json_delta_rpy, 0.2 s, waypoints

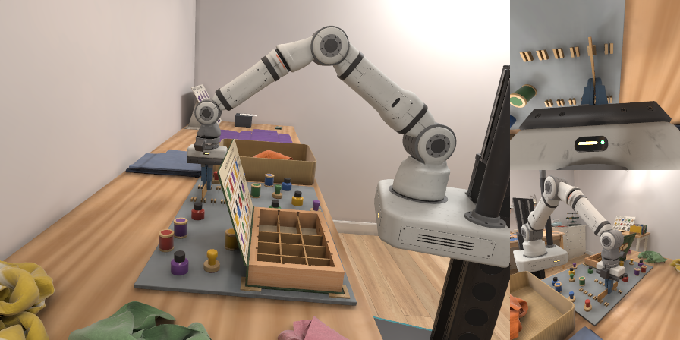R 677 164 41, -1 0 -100, 97 24 -1, 2. Camera 286 1101 402, 24 -93 -29, -96 -27 7

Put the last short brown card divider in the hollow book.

{"arm": {"position": {"x": -0.4, "y": -0.1, "z": 24.4}, "rotation": {"roll": 0.5, "pitch": 0.0, "yaw": -0.1}, "grip": 0.00}}
